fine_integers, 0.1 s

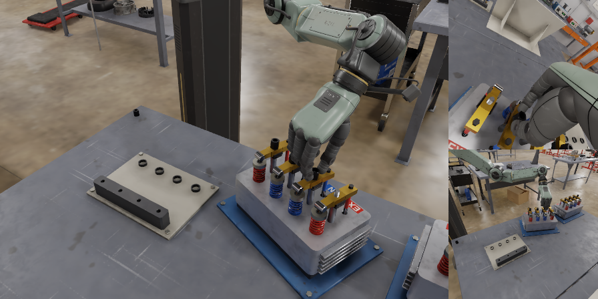R 775 -241 196, -1 -3 -100, 7 -100 3, 6, tips 21 38 148, 21 73 150, 8 54 84, -13 51 74. Base. Camera 1205 -687 703, -69 39 -61, 50 87 -1
77537,-24138,19644,31056,1089,-113,628,2056,3780,14783,2120,7280,15000,825,5356,8398,-1346,5060,7445,0,0,0

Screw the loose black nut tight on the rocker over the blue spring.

77542,-24131,19699,31057,1083,-112,978,1356,3580,14783,2720,7380,15000,825,5348,8312,-1344,5059,7455,2,0,0
